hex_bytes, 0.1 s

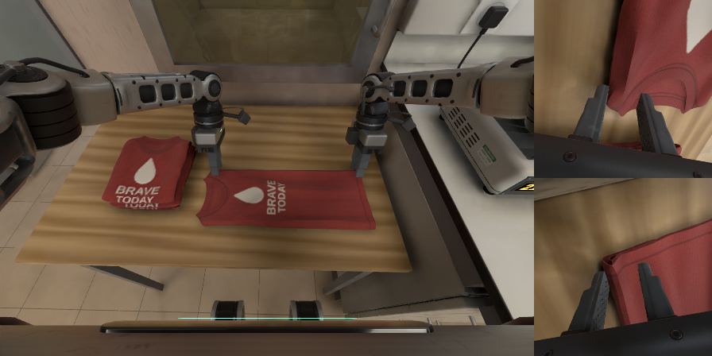R 246 486 358, 0 93 -37, -1 -37 -93, 32. L -138 485 362, 0 93 -37, -1 -37 -93, 31. Base. Head 0 56. Camera 1260, 0 83 56, 100 0 0

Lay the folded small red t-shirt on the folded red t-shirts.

80080E7CC84A7FF801B2780380F7C08647FF801B2C800800800800800
